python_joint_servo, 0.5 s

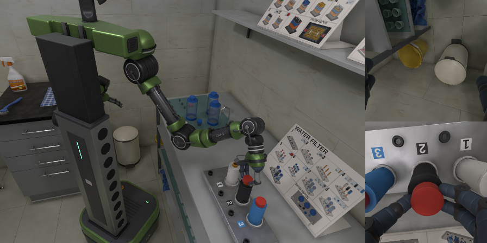R joints 92 34 93 -25 -98 -148, 14 -800 172, 2 4 -100, 70 71 4, 30, tips 0 -23 144, 12 24 146, -12 23 146. L joints 6 -32 144 -23 -109 -64, 300 255 37, 41 -17 -90, -51 78 -37, 126, tips 0 75 145, 12 -74 147, -12 -74 147. Torso joints 628. Base. Camera -690 -847 883, 74 38 -56, 48 -88 4
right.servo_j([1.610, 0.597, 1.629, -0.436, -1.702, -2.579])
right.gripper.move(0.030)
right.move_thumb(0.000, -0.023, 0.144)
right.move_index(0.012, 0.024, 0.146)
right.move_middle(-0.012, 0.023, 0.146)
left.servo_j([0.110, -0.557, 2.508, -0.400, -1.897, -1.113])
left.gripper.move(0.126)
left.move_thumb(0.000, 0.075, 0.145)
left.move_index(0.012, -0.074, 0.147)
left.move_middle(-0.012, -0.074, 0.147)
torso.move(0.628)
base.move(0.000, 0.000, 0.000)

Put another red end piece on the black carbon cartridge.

right.servo_j([1.610, 0.582, 1.620, -0.435, -1.681, -2.568])
right.gripper.move(0.015)
right.move_thumb(0.000, -0.009, 0.140)
right.move_index(0.012, 0.010, 0.142)
right.move_middle(-0.012, 0.011, 0.142)
